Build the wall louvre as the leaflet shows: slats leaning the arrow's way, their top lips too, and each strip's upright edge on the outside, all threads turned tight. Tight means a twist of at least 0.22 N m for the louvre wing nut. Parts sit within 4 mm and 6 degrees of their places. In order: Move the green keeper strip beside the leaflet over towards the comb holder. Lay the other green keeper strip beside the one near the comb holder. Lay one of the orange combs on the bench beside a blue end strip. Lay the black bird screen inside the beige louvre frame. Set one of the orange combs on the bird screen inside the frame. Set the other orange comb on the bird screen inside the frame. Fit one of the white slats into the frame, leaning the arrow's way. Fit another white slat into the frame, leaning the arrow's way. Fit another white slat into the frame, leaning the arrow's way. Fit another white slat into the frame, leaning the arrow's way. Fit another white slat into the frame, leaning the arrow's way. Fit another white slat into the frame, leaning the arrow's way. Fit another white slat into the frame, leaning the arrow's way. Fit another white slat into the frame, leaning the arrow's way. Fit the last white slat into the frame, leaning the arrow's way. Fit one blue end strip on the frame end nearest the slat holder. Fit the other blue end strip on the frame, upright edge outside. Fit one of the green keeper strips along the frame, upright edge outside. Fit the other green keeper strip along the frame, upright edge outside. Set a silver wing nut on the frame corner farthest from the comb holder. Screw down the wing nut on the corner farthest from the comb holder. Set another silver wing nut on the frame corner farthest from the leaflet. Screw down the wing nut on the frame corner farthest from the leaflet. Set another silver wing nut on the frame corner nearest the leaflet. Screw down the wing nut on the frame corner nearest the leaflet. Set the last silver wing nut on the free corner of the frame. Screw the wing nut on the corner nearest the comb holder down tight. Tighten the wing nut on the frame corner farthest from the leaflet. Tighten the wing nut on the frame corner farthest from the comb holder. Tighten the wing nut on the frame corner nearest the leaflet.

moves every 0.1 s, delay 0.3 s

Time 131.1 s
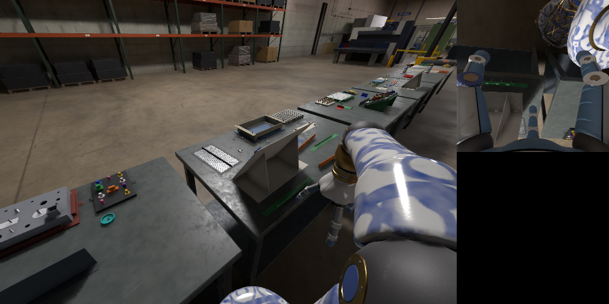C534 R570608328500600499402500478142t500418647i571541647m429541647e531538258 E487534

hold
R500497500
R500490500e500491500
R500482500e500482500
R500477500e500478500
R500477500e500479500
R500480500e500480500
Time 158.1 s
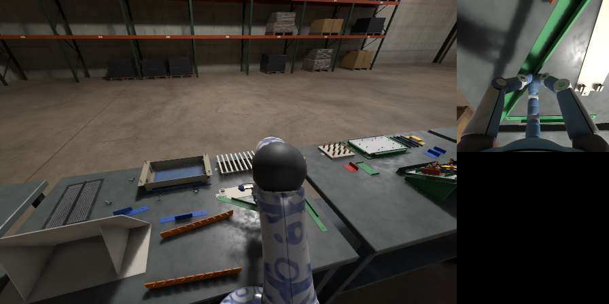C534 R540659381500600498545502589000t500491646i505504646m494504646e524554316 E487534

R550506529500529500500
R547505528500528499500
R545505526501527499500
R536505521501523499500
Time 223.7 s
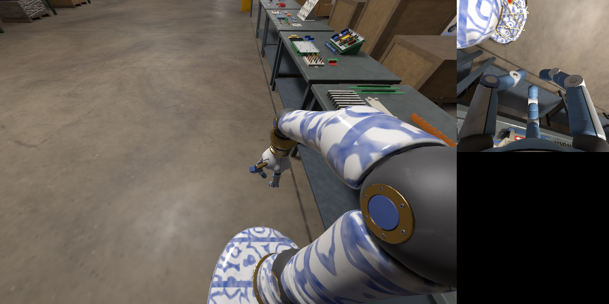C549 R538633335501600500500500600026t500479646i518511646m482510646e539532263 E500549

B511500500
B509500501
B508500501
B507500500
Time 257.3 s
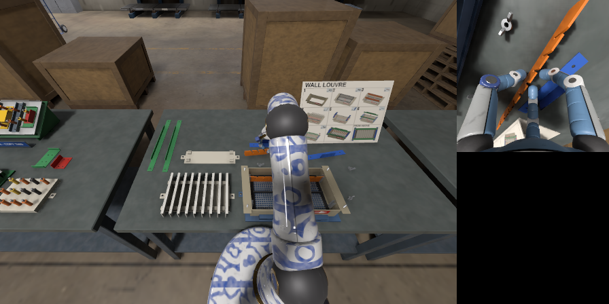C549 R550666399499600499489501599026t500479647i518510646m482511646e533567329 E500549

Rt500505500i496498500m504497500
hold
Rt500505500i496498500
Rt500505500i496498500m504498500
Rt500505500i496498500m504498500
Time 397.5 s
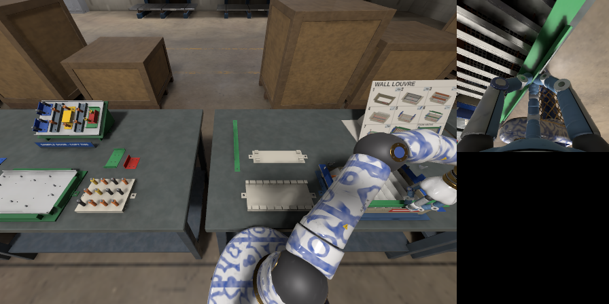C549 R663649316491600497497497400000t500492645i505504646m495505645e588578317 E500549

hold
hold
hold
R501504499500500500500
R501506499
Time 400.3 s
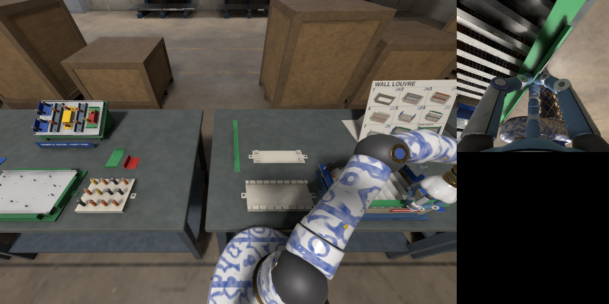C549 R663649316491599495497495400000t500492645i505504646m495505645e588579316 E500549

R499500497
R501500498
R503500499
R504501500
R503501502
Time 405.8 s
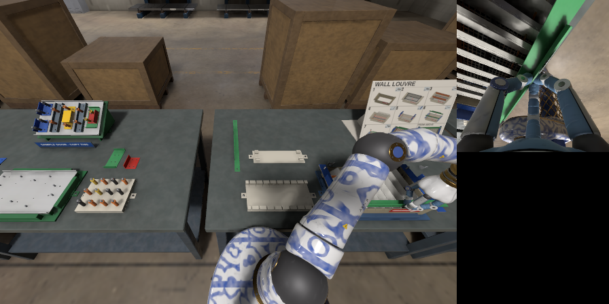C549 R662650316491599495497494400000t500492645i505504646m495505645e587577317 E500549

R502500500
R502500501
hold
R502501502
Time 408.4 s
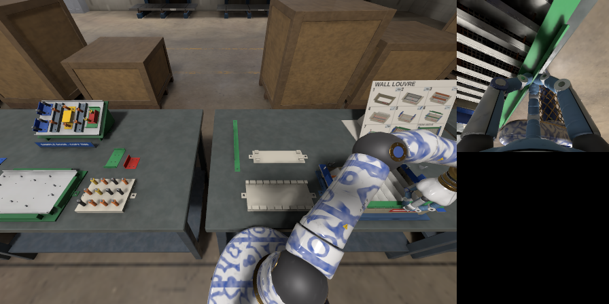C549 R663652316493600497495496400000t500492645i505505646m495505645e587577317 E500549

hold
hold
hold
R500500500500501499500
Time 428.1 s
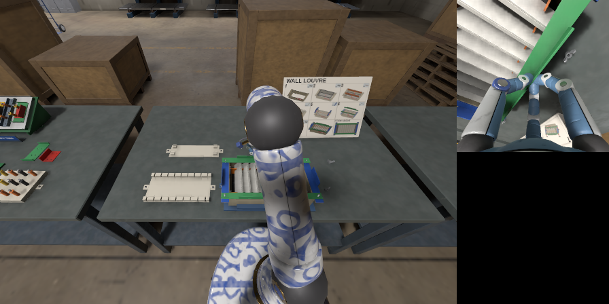C549 R532651375507600494501506600000t500493646i505506645m495506645e518549308 E500549

R500500501
hold
hold
R499499499
hold
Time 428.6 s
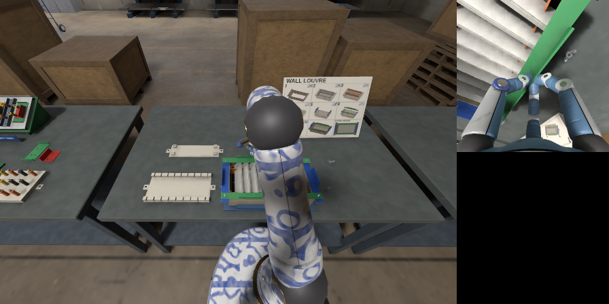C549 R533651375507600494501506600000t500493646i505506645m495506645e518549308 E500549

hold
hold
R500501500
R500503500
R500504500
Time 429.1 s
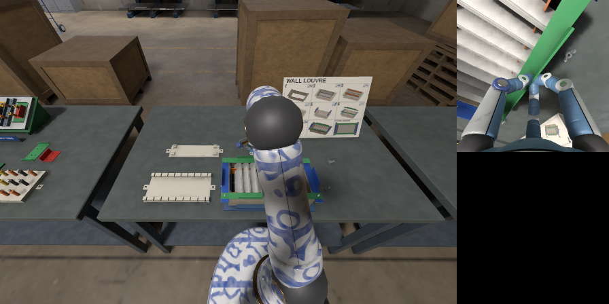C549 R532651375507600494501506600000t500493646i505506645m495506645e518549308 E500549

R500505500
R500505500
R500504501
R500503501
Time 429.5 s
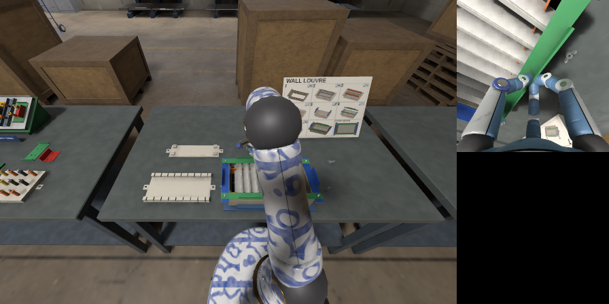C549 R532653375507600494501506600000t500493646i505506645m495506645e518550309 E500549

hold
R500500500
hold
hold
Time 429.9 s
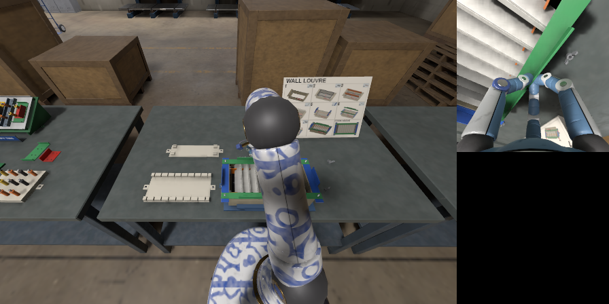C549 R532654375507600494501506600000t500493646i505506645m495506645e518550310 E500549

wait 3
Rt500519488i480486483m520486483
Rt500508496i491494494m509494494
Rt500499500i500500501m499500500
Rt500499500i501500500m499500500
Rt500498500i501500500m499500500
Rt500498499i502501499m499501499
Rt500495500i504502500m497502500
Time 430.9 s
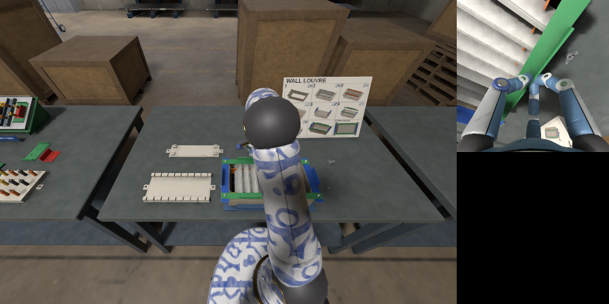C549 R532654375507600494501506600003t500491647i506507646m493507646e518550309 E500549

Rt500490500i508503500m493503500
Rt500490500i507502501m493502501
Rt500491500i506501501m494501501
R500499500t500498501
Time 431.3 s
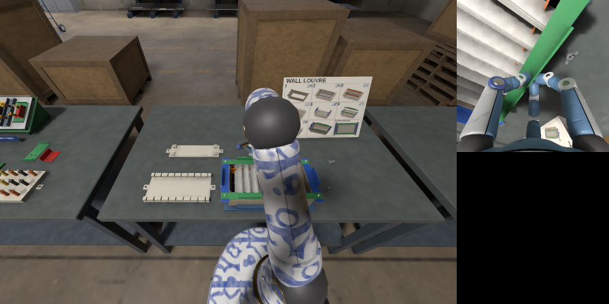C549 R532654375507600494501506600015t500483646i512509645m488509646e518550309 E500549

R501492500t500502501
R501484500
R500485499502500502500
R500492499503500504500
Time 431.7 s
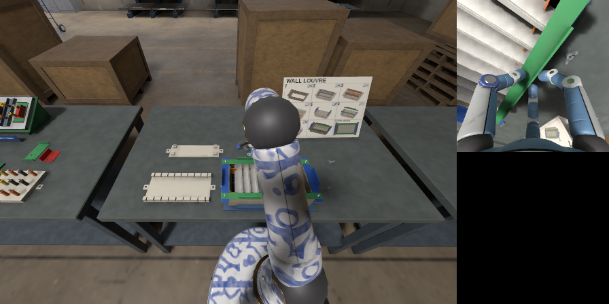C549 R532653375507600494501506600022t500479647i516510646m484510646e518550309 E500549

R501496500503500503500
hold
hold
hold
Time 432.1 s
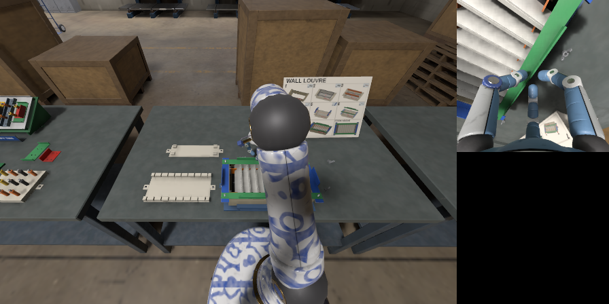C549 R532648375504600498500502600021t500481647i516510646m484510646e520547306 E500549

R500500500t500494502i506503503m494503503
Rt500476506i522512506m478512506
Rt500454504i540523504m460522504
Rt500450499i546526498m455526498
Rt500462494i535520494m465520494
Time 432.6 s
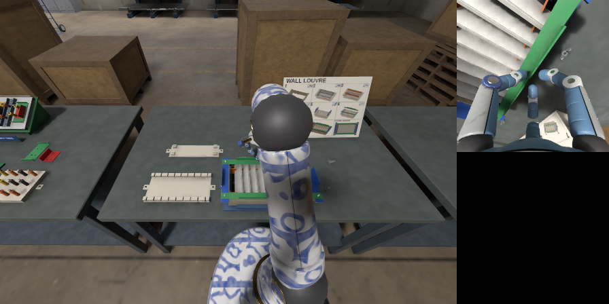C549 R532648375504600498500502600051t500465652i529517651m471517651e521547305 E500549

Rt500480494
Rm492505497
hold
hold
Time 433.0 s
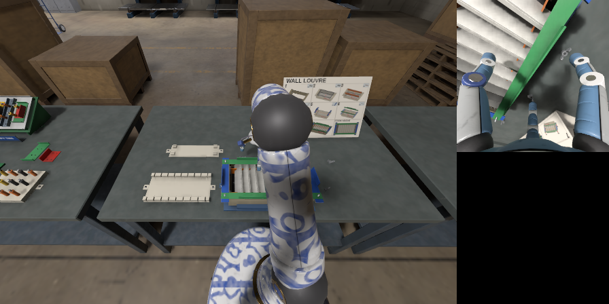C549 R532648375504600498500502600142t500421648i568539648m432539648e521547305 E500549

R502490499500502500500t500503500i499499500m501499500
R505481498500505500500t500513500i494496500m506496500
R511481496500511500500t500513500i489494500m510494500
R518485494500517500500t500510500i490494500m509495500
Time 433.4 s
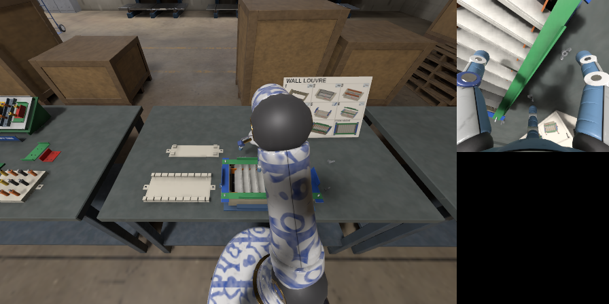C549 R533647375504600498502502600142t500419646i570541647m430541647e521546304 E500549

R525489491500524500500t500506500i490495500m509495500
R529492489501529500500t500505500i490494500m509495500
R533496488501533500500t500504500i490494500m509495500
R536500486501536499500t500505500i490494500m509495500
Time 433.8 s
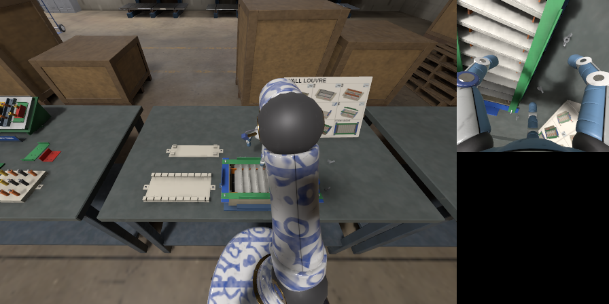C549 R540640372503600498527502596119t500433647i558533647m441534647e523544301 E500549

R538501486501537499500t500507500i490494500m509495500
R537501486500537500500t500508500i490494500m509495500
R537501487500537500500t500508499i490494496m509495499e502502504
R538501487501537500500t500508500i490494492m510494496e502502505
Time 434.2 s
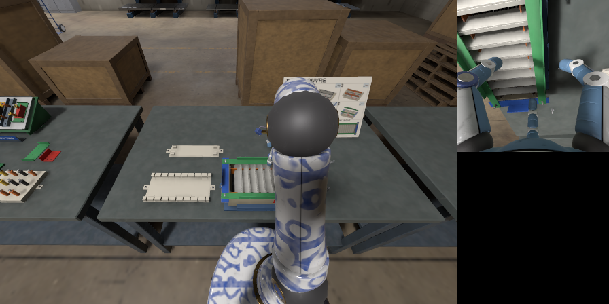C549 R555639366502600498572499569096t500440647i546526647m452528647e526542299 E500549

R537501486501537499500t500508500i490494488m510494492
R537501486500537499500t500509500i490494490m511494489
R537501487500537500500t500511494i490495494m510494490
R538501486501537500500t500512490i491495497m510495493
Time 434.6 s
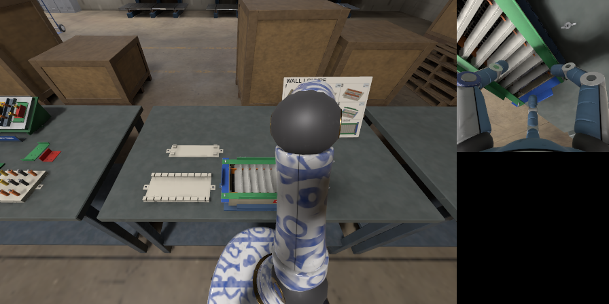C549 R572640360501600498598499519069t500450647i532518639m464520643e528543301 E500549

R537501486501536500500t500512488i494497499m509495497
R536501486500536500500t500511491
R536503487500536500500t500508496
R535504488500534500500t500506499
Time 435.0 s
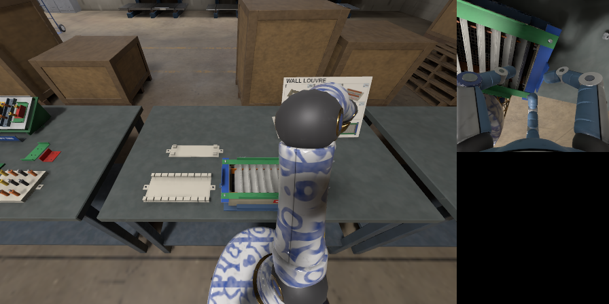C549 R588640354500600499593500464042t500465637i521512633m477514633e532545306 E500549

R532506488500532500500t500505500
R529509489501529499500t500494502i497498499m502499499
R523517492501523499500t500502500i499500500m500500499e509514517
R516524494500516500500t500503499m499500500e508516518
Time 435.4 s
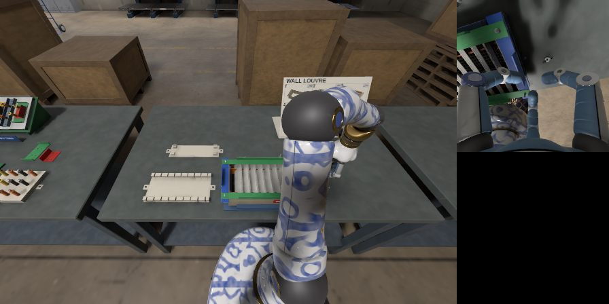C549 R604642348499600499558500419032t500475633i520512633m480512633e537550313 E500549

R510528497500510500500i501500500m499500500
R506528498500506499500i501500500
R502526499
R500523499
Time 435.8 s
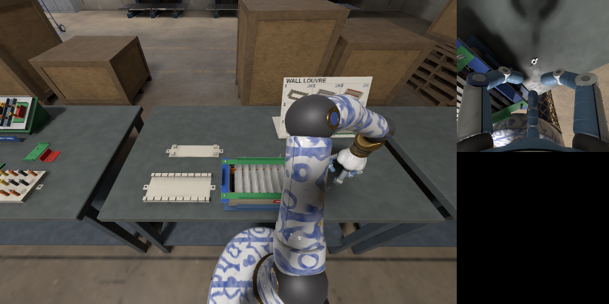C549 R610651346499600500539500408030t500476633i519512633m480511632e541556320 E500549

R500518499
R500513500
R500507500
hold
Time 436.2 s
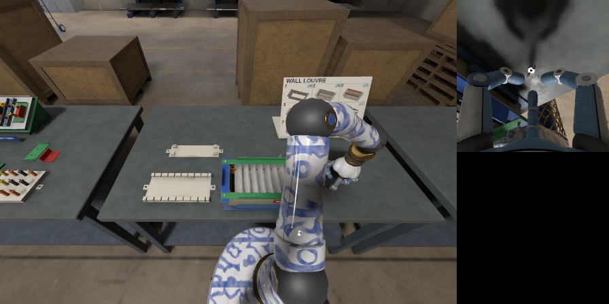C549 R611662345500600499537500407030t500477633i520511633m480511632e543560323 E500549

hold
hold
R497509499500501500500
R495519497501501501500
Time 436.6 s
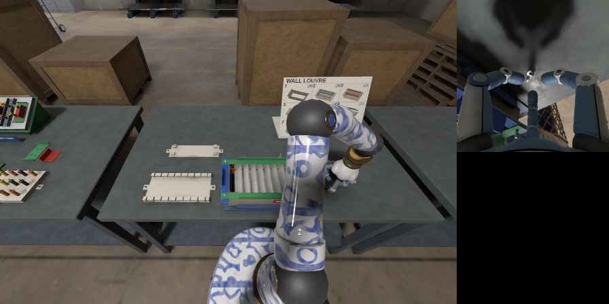C549 R611663345500600500537500407030t500477633i520511633m480511632e544561324 E500549

R495522497
R497520498
R498516499
R499512499
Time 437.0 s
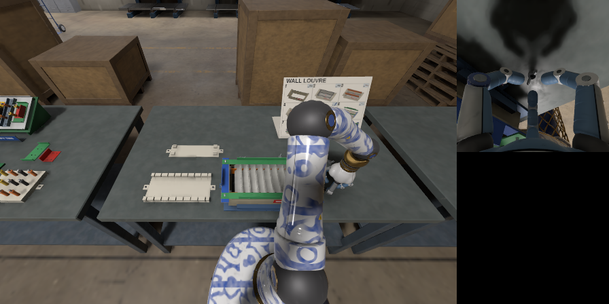C549 R609671345499600500537501407030t500477633i520511633m480511632e545563325 E500549

R500507500
hold
R500501500500501500500
Rm500500501
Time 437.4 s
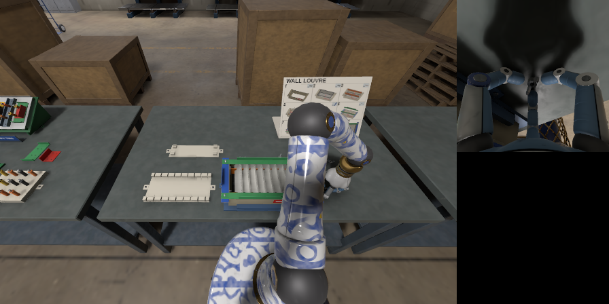C549 R609675344499600500537501407030t500477633i519511632m480511632e546565327 E500549

Ri501500501
Rt500502500i499499501m502499501
Rt500505501i496498501m504498501
Rt500505500
Rt500504500i496498500m504498500
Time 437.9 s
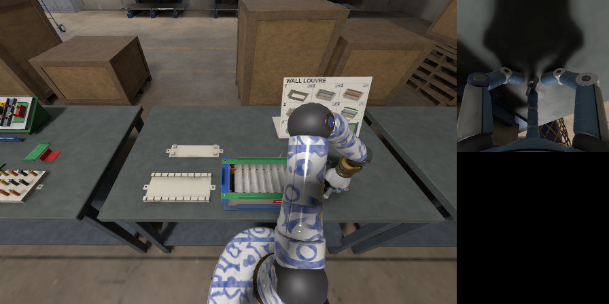C549 R609675344499600500536501407028t500478632i519511632m481511632e546565327 E500549

Rt500504500i496498500m504498500
Ri496498500m504498500
Rt500503500m504498500
Rt500499500i496498500m504498500
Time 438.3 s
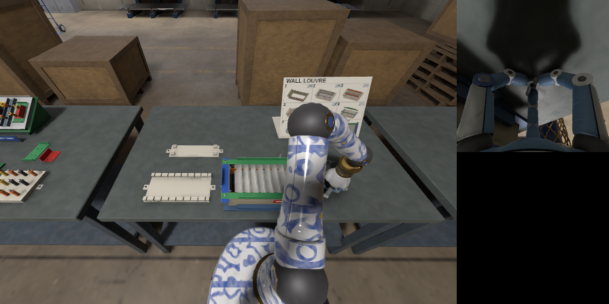C549 R609675344499600500536501407018t500483632i515509632m486508632e546565327 E500549

Ri496497500m499500500
hold
Rt500502499i499499499m502499499
Rt500505498i498498498m506497497
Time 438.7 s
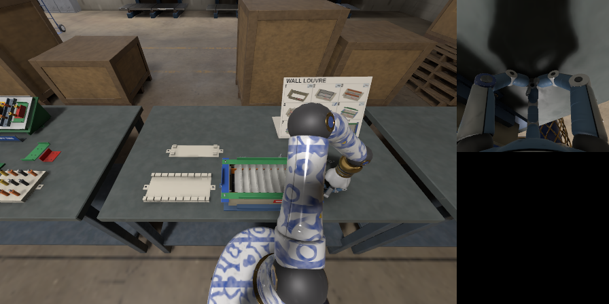C549 R609675344499600500536501407013t500483632i511507632m489507632e546565327 E500549

Rt500507497i496497496m508495495
Rm507495496
R500498500
R500489500m505495496
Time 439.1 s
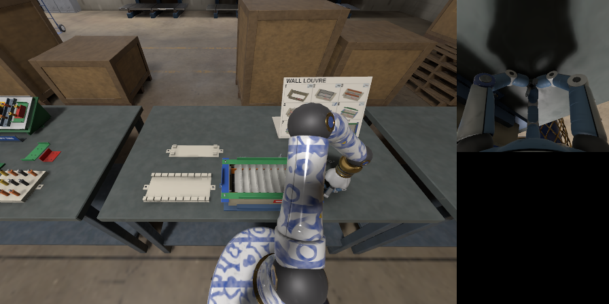C549 R609675344499600500536501407010t500485632i510506631m490507631e546565327 E500549

R500477500
R500468500
R500461500500499500500e488485487
R496454496500497500500
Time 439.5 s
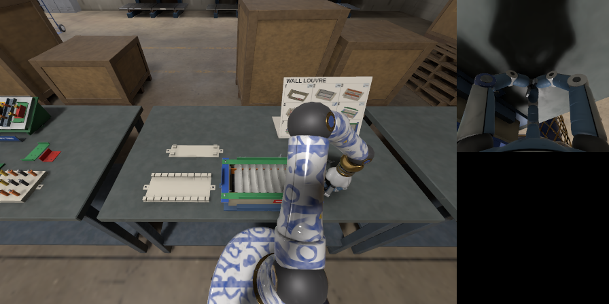C549 R609671344499600500536501407010t500485632i510506631m490507632e545562325 E500549

R489452491500494500500
R476467480499487500500
R465488470499480500500
R463501469499478500500
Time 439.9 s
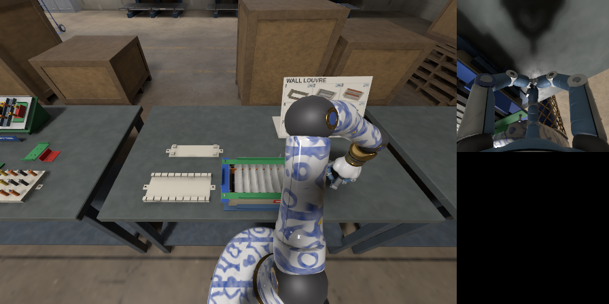C549 R606650342500600501543501409010t500485632i510506631m490507632e539553316 E500549

R469506474499481500500
R478506482499487500500
R486504489499492500500
R493502495
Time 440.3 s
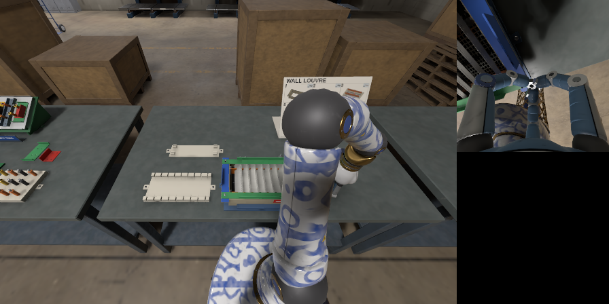C549 R593649331500600501565501424010t500485632i510506631m490507632e532542300 E500549

R498501498
hold
hold
hold
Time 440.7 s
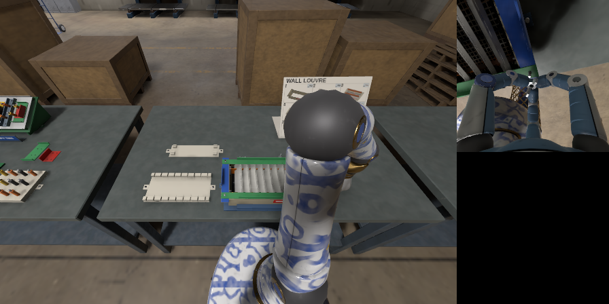C549 R589651328500600500570500429010t500485632i510506631m490507632e531540296 E500549

R499502501
R498504502i496498498m505494497
R498504502
R498504502
R499504501
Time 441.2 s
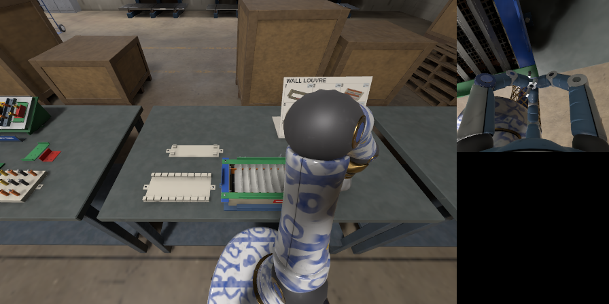C549 R589651328500600500570500429010t500485632i510506631m490506632e531540297 E500549

R500505500
R500505500
R500504500
R500504500
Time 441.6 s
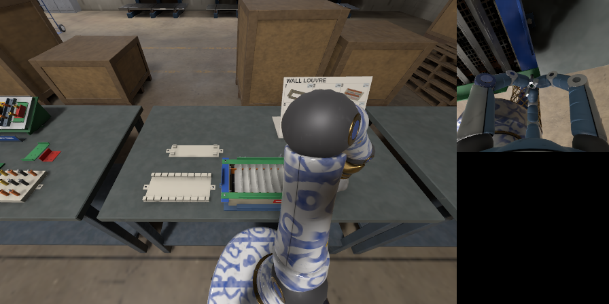C549 R588653328500600500570500429010t500485632i510506632m489506632e531541298 E500549

R500504500
R500505500m505494495
R500504500
R500502500
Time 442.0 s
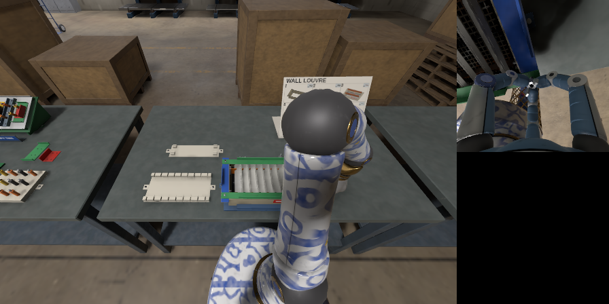C549 R588655328500600500570500429010t500485632i510506632m489506632e532542300 E500549

hold
hold
R500500500t500503498i498499499m503497498
R500499500t500500501i499500500m501500500
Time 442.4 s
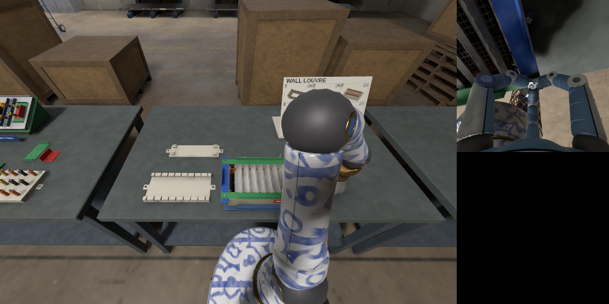C549 R588656328500600500570500429010t500485632i510507632m489506632e532542300 E500549

R499499501t500499500i501500500m499500500
R499498501t500498500i502501500m499500500
Rt500498499m498500499
R500498500t500497499i502501499m497500499
R500498500t500492500i509505499m491504499
R501498499t500487501i514507500m484508500
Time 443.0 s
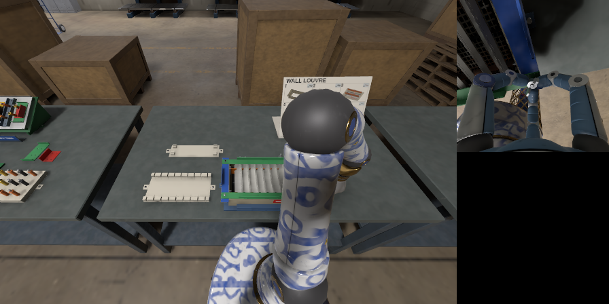C549 R588656329500600500570500429015t500482632i512508632m487508632e532542300 E500549

Rt500485504i517509505m482510504
R502499498t500485510i514507510m486508510
R503499497t500487513i510506512m491506512
R503499497t500492509i507504509m495504509
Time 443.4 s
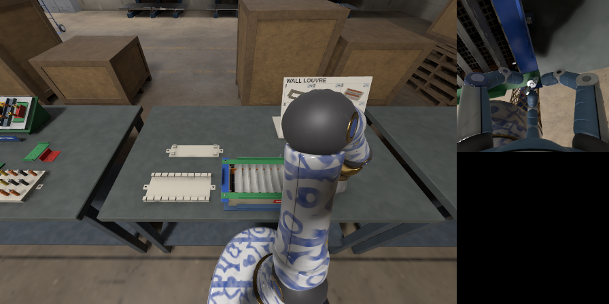C549 R588655328500600500570500429048t500468635i527516635m471516634e532542299 E500549

R502500498t500497504i505503506m496503506
R502500498t500499501
R503499497
R505497497t500498500
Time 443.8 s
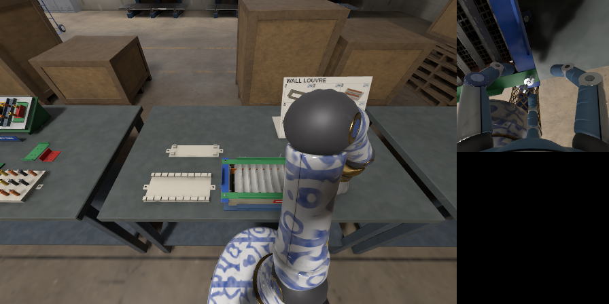C549 R589655327500600500570500429068t500458646i536521646m463521645e532541299 E500549

R511496499t500499500
R517496501
R520497496
R519496489
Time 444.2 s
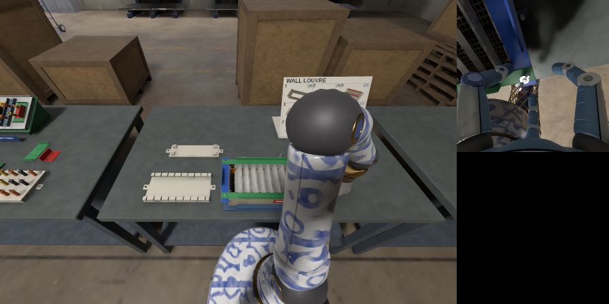C549 R592654326500600500570500429072t500456647i538522647m462522647e534541299 E500549

R514496483
R508496479e504495492
R498497481t500504500e499493488
R488498486t500505500e494492485
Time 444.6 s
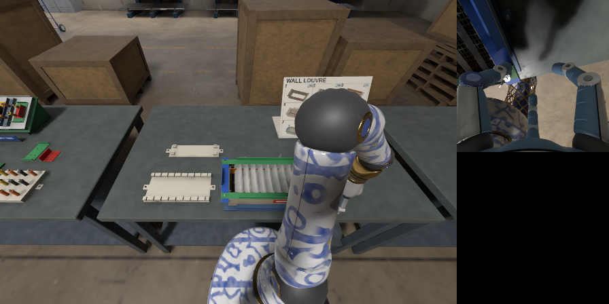C549 R599653322500600500570500429074t500453647i538522647m462522647e538542300 E500549

R481499494e491494485
R479500502500499501500t500502500e490496488
R481500510e490499496
R487500516t500497500
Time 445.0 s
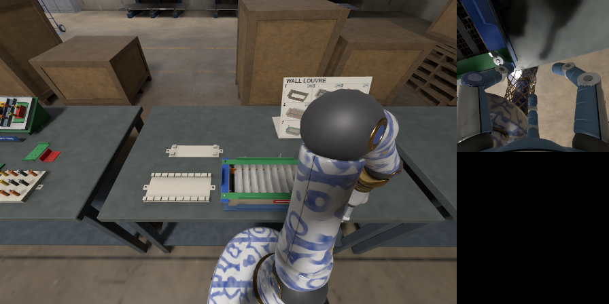C549 R594652317500600500570501429070t500459647i538522647m462522647e536539294 E500549

R496501518t500495500
R505501517t500494500
R514500512t500495500
R519500506t500496500
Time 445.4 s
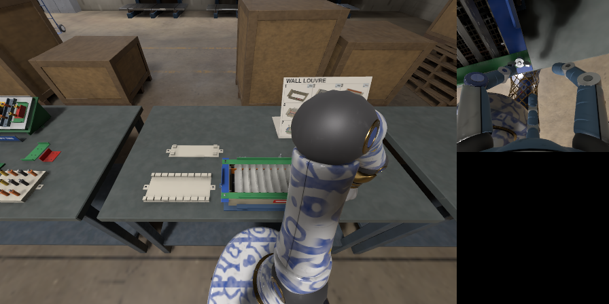C549 R591652322499600500571501429069t500460646i538522647m462522647e533539295 E500549

R520500497t500498500
R518500490
R512499485t500502500
R504500482t500505500
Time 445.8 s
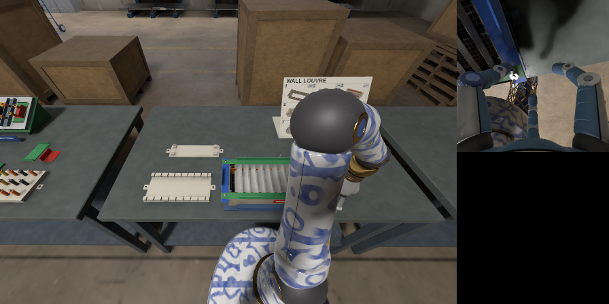C549 R597652324499600500571501429074t500452646i538522647m462522647e536542301 E500549

R494500483t500506500
R486500487t500507500
R481500495t500506500
R479500503
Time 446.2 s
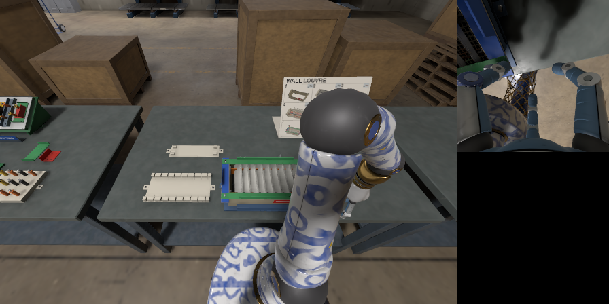C549 R599652318499600501570501429074t500453647i538522647m462522647e538540297 E500549

R481500510
R486501515t500496501
R496501518
R505500517t500493501
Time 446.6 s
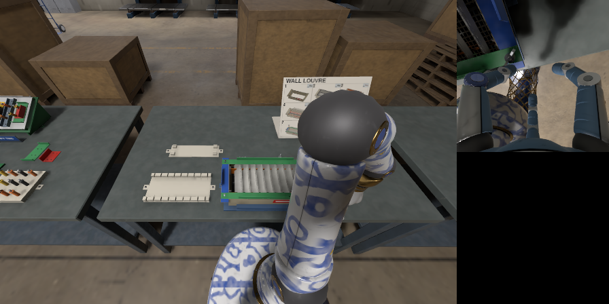C549 R591652320499600500570501429067t500463646i538522647m462522647e534538293 E500549

R513500512t500494500
R519500505t500495500
R520500496
R518500489
